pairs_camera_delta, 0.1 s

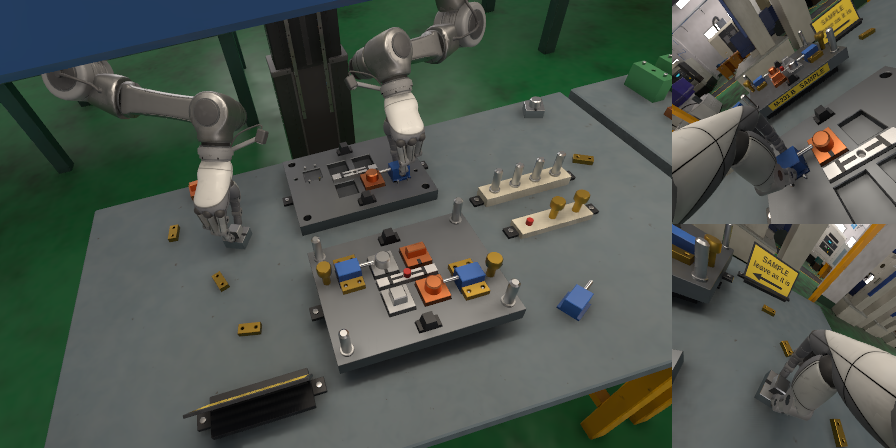R -212 10 837, 11 66 74, -22 75 -63, 15, tips 15 28 134, 17 71 135, 7 47 80, -11 44 71. L 139 -128 884, 10 69 72, -26 -68 69, 12, tips 15 -30 134, 16 -68 135, 7 -48 68, -11 -46 60. Base. Camera 643, -11 -66 -74

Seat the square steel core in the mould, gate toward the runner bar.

R: position x=+0 y=+0 z=+0 grip=-5 thumb thumb_x=+1 thumb_y=+3 thumb_z=+0 index index_x=+0 index_y=-5 index_z=+0 middle middle_x=+0 middle_y=+0 middle_z=+0 ring ring_x=+0 ring_y=+0 ring_z=+0 | L: position x=+0 y=+2 z=+2 grip=-12 thumb thumb_x=+3 thumb_y=-32 thumb_z=-13 index index_x=+6 index_y=+32 index_z=-15 middle middle_x=+0 middle_y=+0 middle_z=+0 ring ring_x=+0 ring_y=+0 ring_z=+0 | base forward=+0 left=+0 turn_left=+0.0
